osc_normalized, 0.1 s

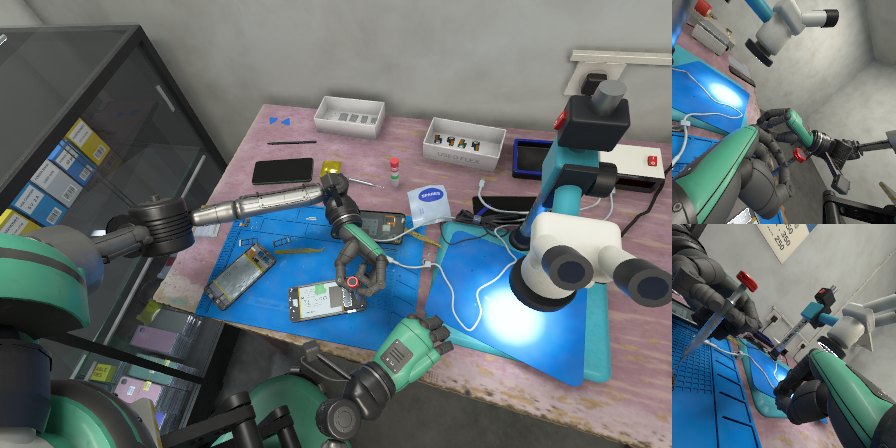R 495 46 49, 61 10 -79, 76 24 61, 0, tips 13 40 123, 21 49 125, 4 50 125, -12 51 122, -28 53 109. L 409 146 95, -73 -67 -15, -67 74 2, 0, tips 18 -38 106, 19 -54 107, 7 -45 63, -10 -43 56, -22 -41 51. Camera 362 -77 694, 13 52 -84, 88 -45 -15

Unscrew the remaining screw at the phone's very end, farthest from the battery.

[0.000, 0.000, 0.000, 0.000, 0.000, 0.000, 1.00, 0.000, 0.000, 0.000, 0.000, 0.000, 0.000, 0.000, 0.000, 0.000, 0.000, 0.000, 0.000, 0.000, 0.000, 0.000, 0.000, 0.001, -0.009, 0.004, 0.004, -0.056, 1.00, 0.000, 0.000, 0.000, 0.000, 0.000, 0.000, 0.000, 0.000, 0.000, 0.000, 0.000, 0.000, 0.000, 0.000, 0.000]
